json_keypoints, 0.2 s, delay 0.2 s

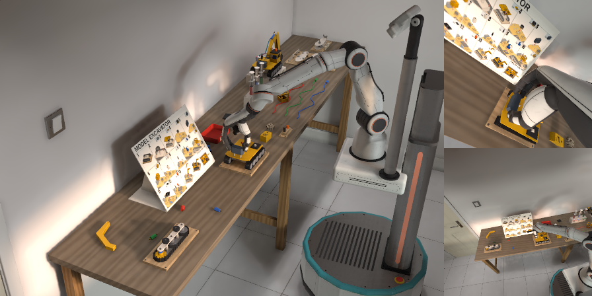R 588 336 121, -12 1 -99, 99 -11 -12, 49, tips 23 32 176, 34 103 178, 9 101 177, -15 61 79, -31 60 72. Base. Camera -134 2365 1447, 31 -79 -53, -93 -37 0
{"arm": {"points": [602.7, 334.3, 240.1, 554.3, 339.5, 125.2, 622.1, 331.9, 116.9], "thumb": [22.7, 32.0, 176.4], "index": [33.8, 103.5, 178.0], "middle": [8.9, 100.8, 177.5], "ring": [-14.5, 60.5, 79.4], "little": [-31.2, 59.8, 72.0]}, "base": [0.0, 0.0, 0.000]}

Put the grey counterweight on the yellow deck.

{"arm": {"points": [602.6, 330.5, 235.1, 562.0, 336.5, 119.2, 615.0, 330.1, 112.8], "thumb": [24.5, 49.2, 173.2], "index": [32.6, 92.7, 175.9], "middle": [8.9, 94.0, 175.6], "ring": [-14.1, 60.3, 79.1], "little": [-30.5, 59.8, 71.8]}}
